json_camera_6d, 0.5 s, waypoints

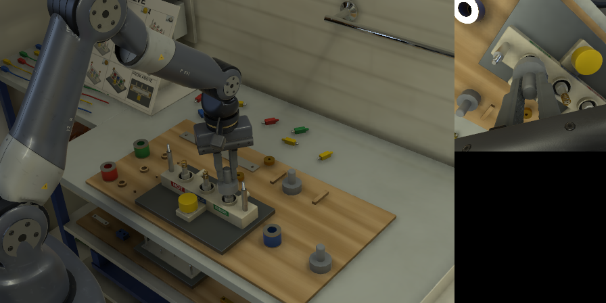R -1 45 1468, 7 81 58, -97 18 -13, 17. Base. Camera 1768, -7 -82 -57
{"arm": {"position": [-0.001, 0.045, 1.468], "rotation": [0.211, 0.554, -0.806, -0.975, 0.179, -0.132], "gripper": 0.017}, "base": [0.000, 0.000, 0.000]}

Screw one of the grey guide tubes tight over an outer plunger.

{"arm": {"position": [0.000, 0.056, 1.476], "rotation": [0.211, 0.554, -0.806, -0.975, 0.179, -0.132], "gripper": 0.000}, "base": [0.000, 0.000, 0.000]}
